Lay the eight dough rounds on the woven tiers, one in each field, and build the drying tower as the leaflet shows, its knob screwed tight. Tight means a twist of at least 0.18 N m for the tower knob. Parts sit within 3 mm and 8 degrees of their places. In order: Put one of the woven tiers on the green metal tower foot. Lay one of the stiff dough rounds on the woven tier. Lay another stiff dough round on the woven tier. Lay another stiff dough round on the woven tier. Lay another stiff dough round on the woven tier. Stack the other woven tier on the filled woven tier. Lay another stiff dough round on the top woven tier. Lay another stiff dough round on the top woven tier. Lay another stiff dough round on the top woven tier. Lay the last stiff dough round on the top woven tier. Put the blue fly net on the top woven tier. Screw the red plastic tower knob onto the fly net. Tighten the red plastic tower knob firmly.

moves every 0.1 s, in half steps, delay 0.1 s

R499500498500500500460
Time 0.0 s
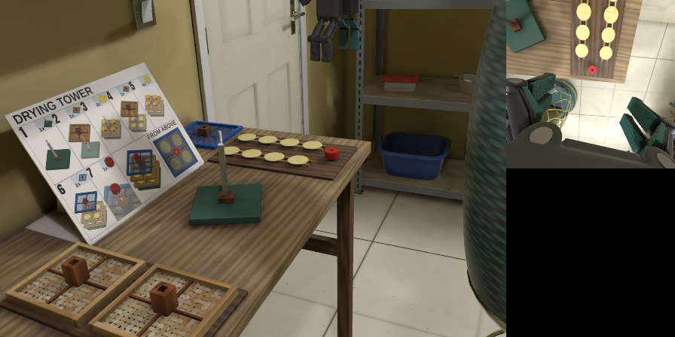C525 R543574544500600499563501578112e657479548

R491504484500494503460
R474510462499486506460
R457518437499478508460e464498505
R446522420499472511480e453500508
R440526412497468512500e443500508
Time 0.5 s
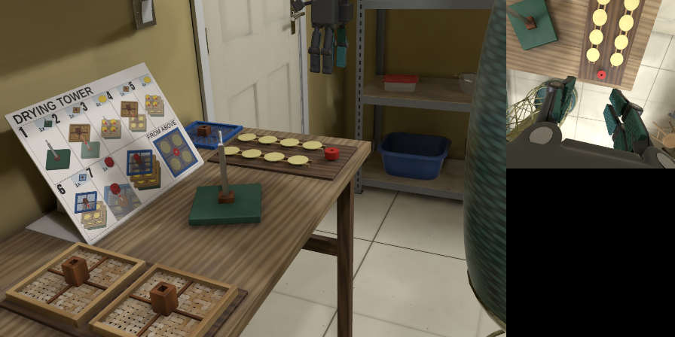C525 R536577534495600498553504585058e653478548

R439526411495468514500e438498507
R439528411497468515500e435502507
R439526408497466515500e434504505
R439526408497466515500e430506504
R438526409497468515500e426508502
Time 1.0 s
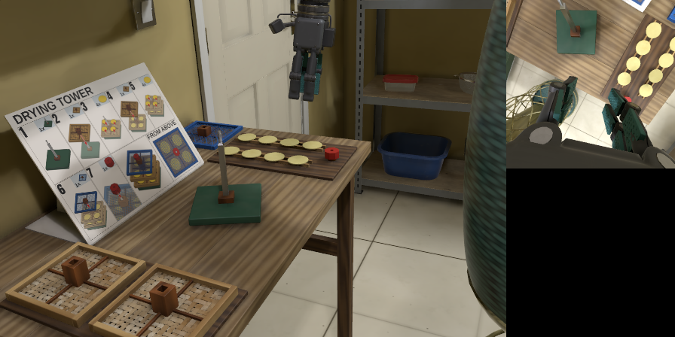C525 R520584511485599493525510596056e635477550

R438528409497468515500e420508501
R441526409495466514500e419510499
R441526409495466514500e418514498
R439526411497468515500e415518494
R439526411497468515500e416520492
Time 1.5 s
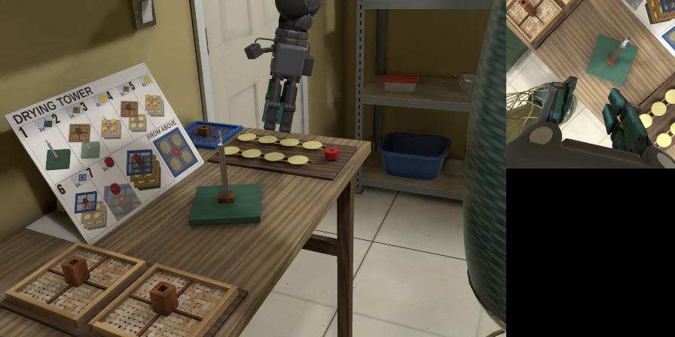C525 R505591487477596485494514599056e612479549

R441526409497468515500e413522488
R441526409497466515500e413526486
R439526408495466514500e412530484
R439528411495468514500e411534483
R439528411497468515500e413538481
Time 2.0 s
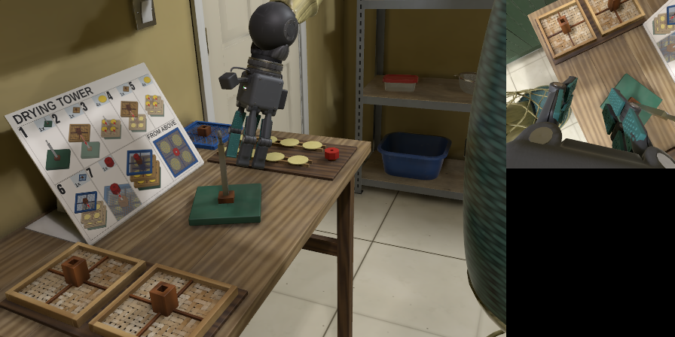C525 R489598463472592475463514592056e588485545

R439526411497468515500
R441526409497468515500
R439526411497468515500e418552475
R441528409497466515500
R440528412495468514500
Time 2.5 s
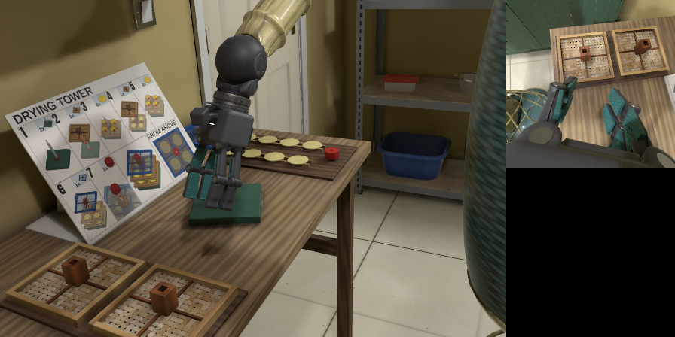C525 R473606439470588463436510576056e565496538

R440526412497468515500e426562469
R443530413497468515500e428572469
R444534417498468514500e431578470
R456536436497474512500
R470538458497482510500
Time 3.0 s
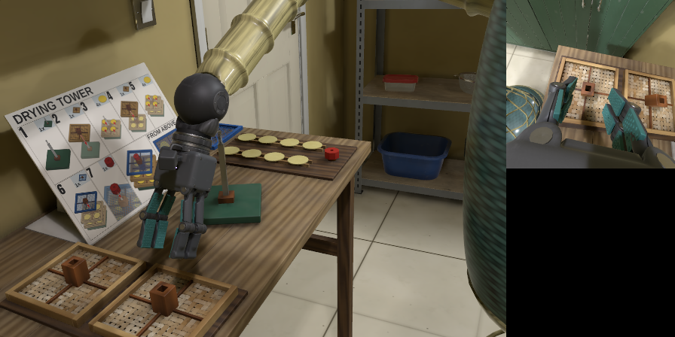C525 R458614416472584452416503554056e544514529

R486530478498490507500
R494516492
hold
hold
R500500500
hold
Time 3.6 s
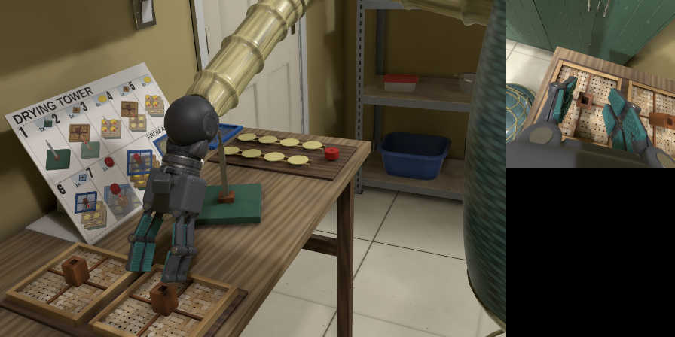C525 R455619412472582450412500548056e539522527

hold
R502504499
R504516499
R507530500e494516499
R507538500e493520498
R504542499e491518494
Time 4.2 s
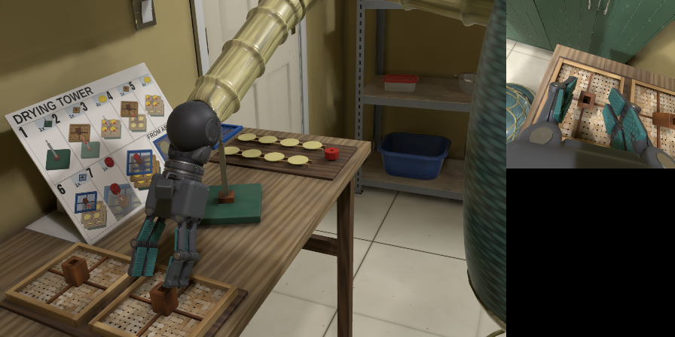C525 R456622412472582450412500548056e538523527

R502536499e492518496
R500526500
R503514500
R502504499
hold
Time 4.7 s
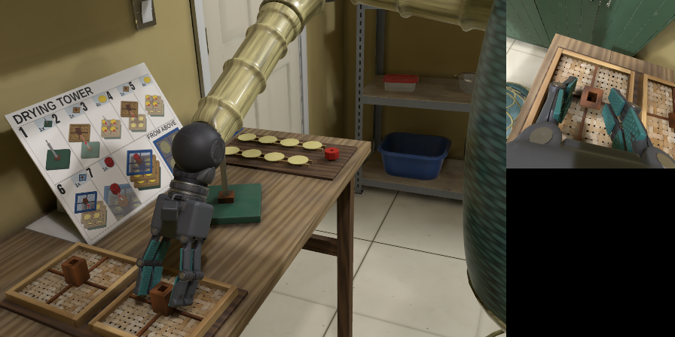C525 R457631412472582449412500548056e537527526

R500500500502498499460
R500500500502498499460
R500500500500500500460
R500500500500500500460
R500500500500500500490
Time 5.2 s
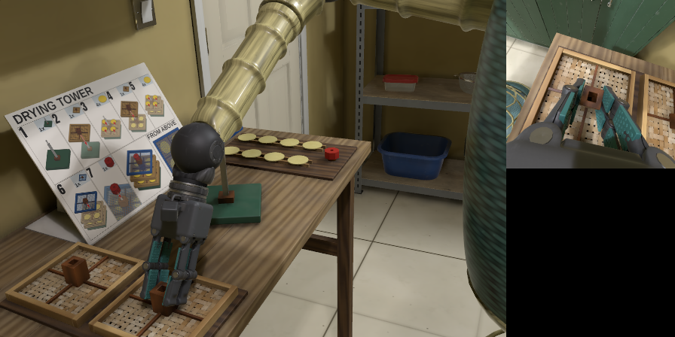C525 R457631412473582450412500548030e536527526

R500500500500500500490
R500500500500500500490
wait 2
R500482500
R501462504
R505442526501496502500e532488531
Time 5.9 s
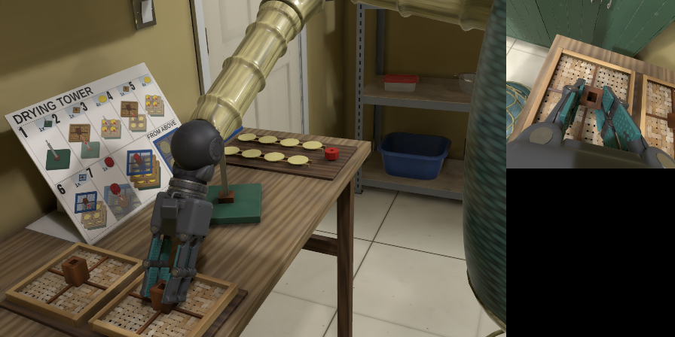C525 R457628412473582450412500548030e537527526

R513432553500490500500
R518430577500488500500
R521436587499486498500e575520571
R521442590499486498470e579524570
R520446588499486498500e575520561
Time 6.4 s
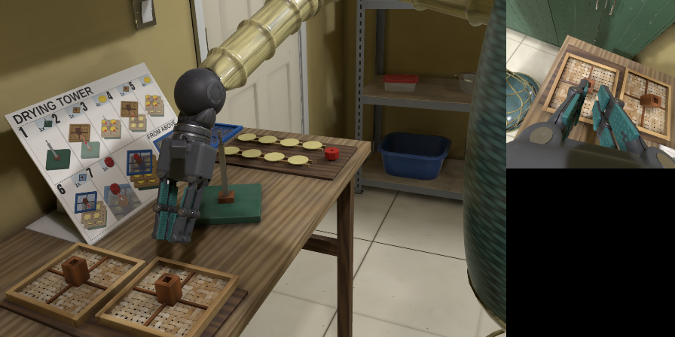C525 R461611429477582448408499539020e551525539

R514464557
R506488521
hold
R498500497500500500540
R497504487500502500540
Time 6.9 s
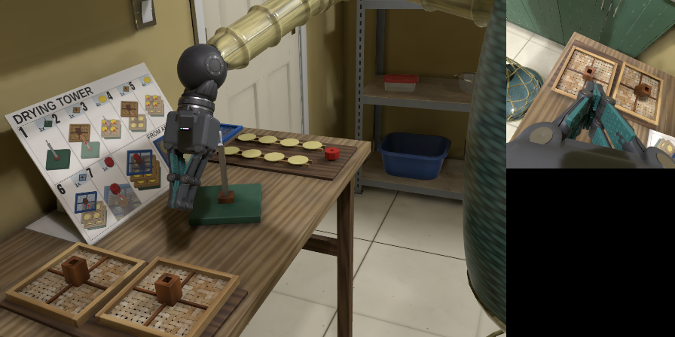C525 R463605439480582446406500535000e561528547

R491512469500504500540
R483522445500506500540
R476530430500506500540e443496455
R478534429500508500540e444494453
R480536437500508500539e444496450
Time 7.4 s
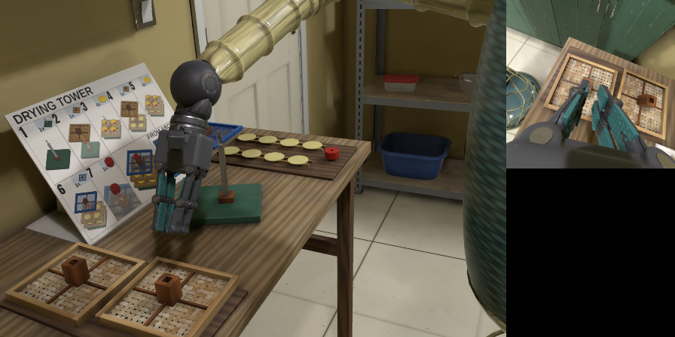C525 R459611426478582447408500539030e553526541

R485536454500506500500e458498462
R491534469500506500500e472500473
R497524487e487500487
R499512496e494504495
hold
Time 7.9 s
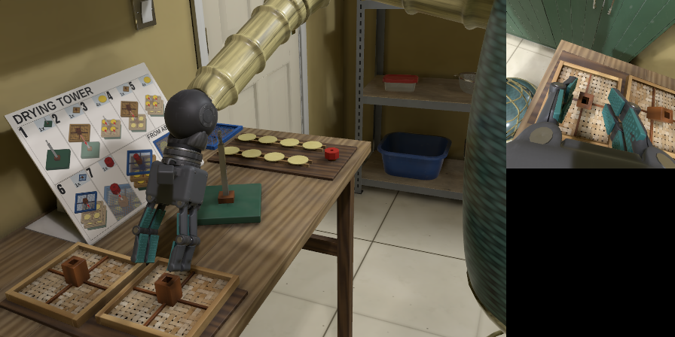C525 R456619418476582448410501543056e543526532

R500502500
hold
hold
R504516499
R507532500500500503500
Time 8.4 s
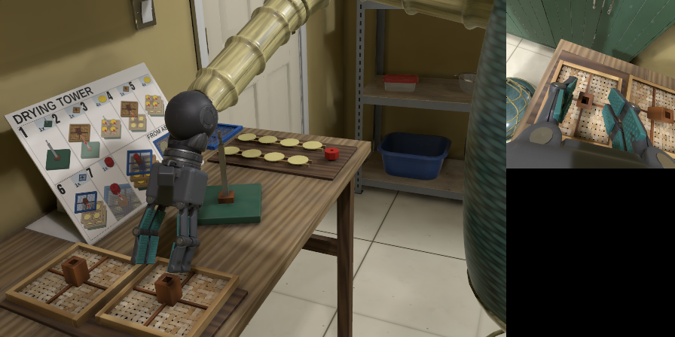C525 R456619418475582448410500543056e543526532

R506540498
R504542499
R503536498e493522498
R503528500
R501514502
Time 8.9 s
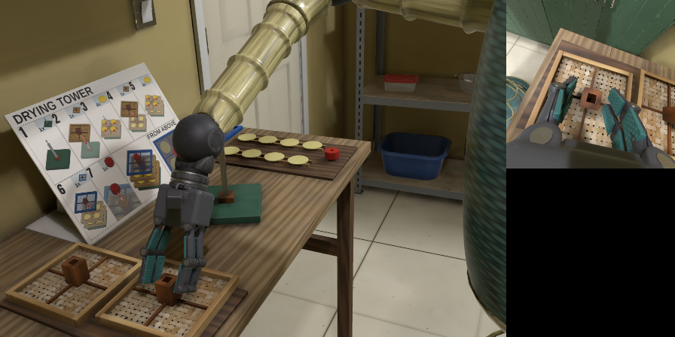C525 R457630417475582448410500543056e541530531

R500504500
hold
R499500498500500500460
R500500500500500500460
R500500500500500500460
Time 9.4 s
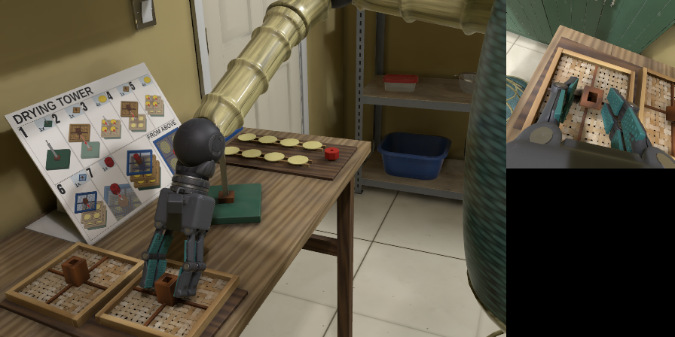C525 R457631417475582448410499543044e541532531

R500498500500500500468
hold
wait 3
R499498498
hold
hold
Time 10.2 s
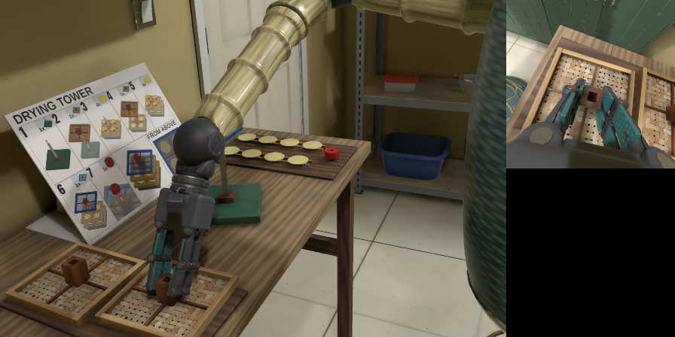C525 R457631417475582448410500543030e541531531

hold
R502482499
R502462503
R507442525502496499500e531484527
R512434549502490499500e548502546
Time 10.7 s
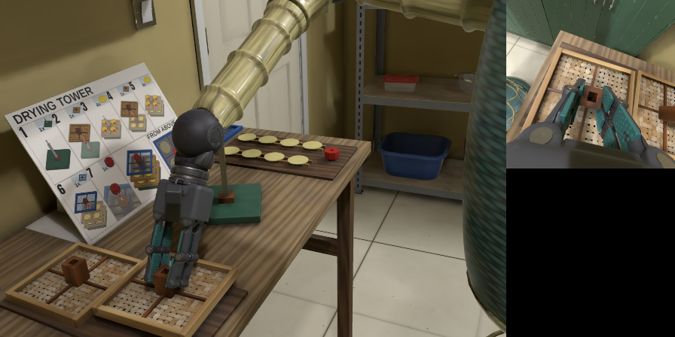C525 R457625418475582448410499543030e542529531

R516432571500488500500
R519436581499488498500
R520438585499488498500e572510558
R520440588500488500500e571512554
R521442590500488500500e569508548
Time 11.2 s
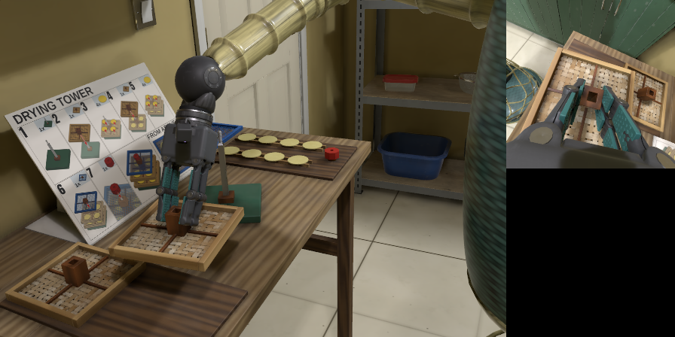C525 R462608438480582446406499534030e558528545

R521442587499486498500e563504540
R518442587500486497500e560502535
R520442588500488497500e555496529
R521442587500488500500e556496527
R521440587500488500500e554494524
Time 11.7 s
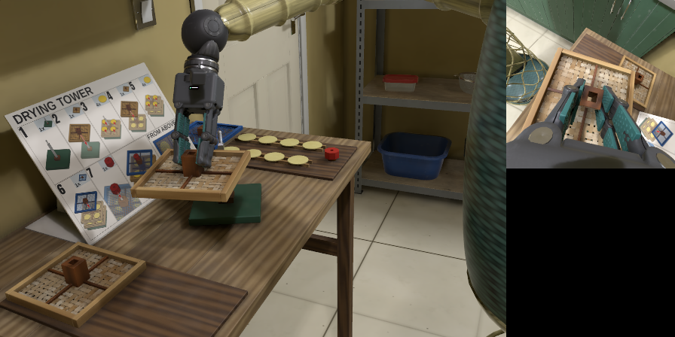C525 R468592461487582444403500523030e575529556

R521440587500488497500e549494521
R520440588500488497500e543492517
R520444588500486500500e538492514
R521450590500486500500e534494512
R520480585502488499500e533506513
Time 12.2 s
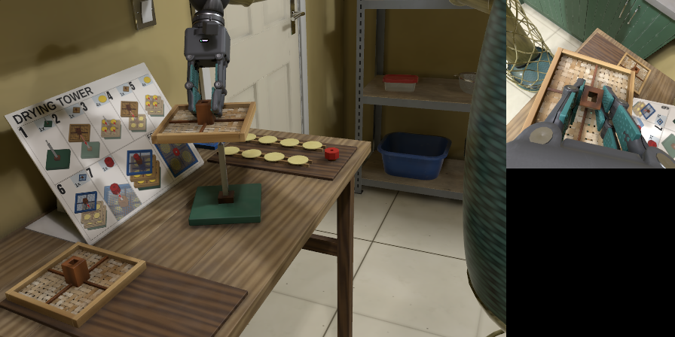C525 R473577484493582443401499511030e588527561

R517516575502488499500
R511540547499490498500
R505544519
R500532503502498499500
R499514498
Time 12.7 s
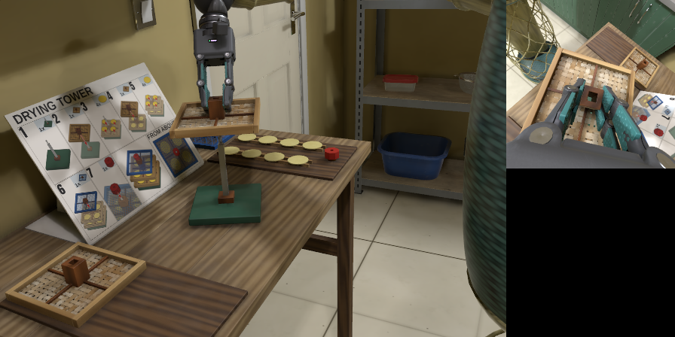C525 R476582498498582442400500503030e593531564

hold
R502500499
hold
R500500500
hold
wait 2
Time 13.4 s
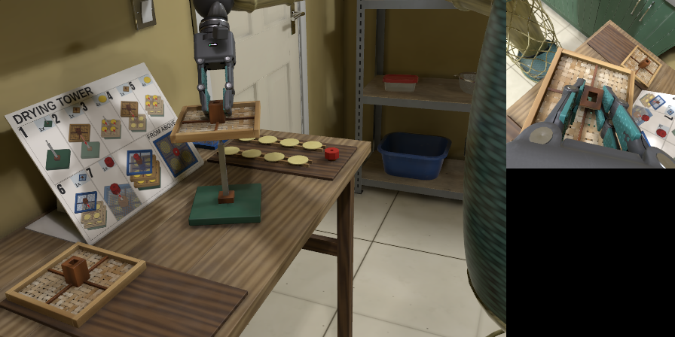C525 R476583498498582443400500503030e593531564

R500502500
R499508498
R500512497498500501500
R500512497
R500510500
R499510498
